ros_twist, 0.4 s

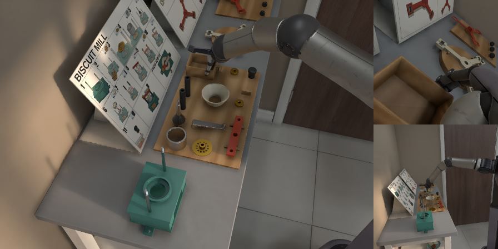R 128 -764 44, 18 -20 -96, -74 -68 0, 64, tips 12 1 104, 20 77 105, 5 77 105, -8 34 51. Base. Camera 668 -31 893, -32 -52 -79, -85 53 -1

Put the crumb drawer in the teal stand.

twist: {linear: {x: 0.008, y: 0.019, z: 0.078}, angular: {x: 0.00, y: 0.00, z: 0.00}}
gripper: {position: 0.049}
thumb: {thumb_x: 0.000, thumb_y: 0.000, thumb_z: 0.000}
index: {index_x: 0.000, index_y: 0.000, index_z: 0.000}
middle: {middle_x: 0.000, middle_y: 0.000, middle_z: 0.000}
ring: {ring_x: 0.000, ring_y: 0.003, ring_z: -0.004}
cmd_vel: {linear: {x: 0.000, y: 0.000}, angular: {z: 0.000}}
